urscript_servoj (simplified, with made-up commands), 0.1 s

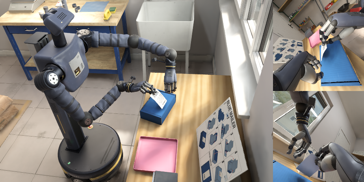R joints 25 -1 -58 94 -75 -70 76, 584 36 940, 88 -16 -44, 43 -8 90, 0, tips 17 45 122, 24 54 124, 5 54 124, -11 43 56, -22 42 51. L joints 77 26 -72 57 104 -71 -57, 654 113 911, 1 0 -100, -15 99 0, 15, tips 15 -32 124, 21 -62 125, 4 -62 125, -12 -63 122, -27 -65 109. Torso joints 656. Base. Camera 927 -1061 1961, -29 70 -65, 95 31 -9
right: servoj([0.4280, -0.0169, -1.0151, 1.6333, -1.3044, -1.2303, 1.3271])
right: rq_move(255)
right: set_thumb([0.017, 0.045, 0.122])
right: set_index([0.024, 0.054, 0.124])
right: set_middle([0.005, 0.054, 0.124])
right: set_ring([-0.011, 0.043, 0.056])
right: set_little([-0.022, 0.042, 0.051])
left: servoj([1.3465, 0.4490, -1.2654, 0.9894, 1.8113, -1.2339, -0.9950])
left: rq_move(215)
left: set_thumb([0.015, -0.032, 0.124])
left: set_index([0.021, -0.062, 0.125])
left: set_middle([0.004, -0.062, 0.125])
left: set_ring([-0.012, -0.063, 0.122])
left: set_little([-0.027, -0.065, 0.109])
set_torso([0.656])
set_base([0.000, 0.000, 0.0000])

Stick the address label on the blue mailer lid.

right: servoj([0.4316, -0.0134, -1.0230, 1.6133, -1.3244, -1.2273, 1.3466])
right: set_thumb([0.018, 0.067, 0.110])
right: set_index([0.020, 0.039, 0.116])
right: set_middle([0.005, 0.042, 0.117])
right: set_ring([-0.011, 0.043, 0.055])
right: set_little([-0.021, 0.041, 0.052])
left: servoj([1.3468, 0.4472, -1.2657, 0.9869, 1.8110, -1.2340, -0.9955])
left: rq_move(216)
set_base([0.000, 0.000, -0.0002])
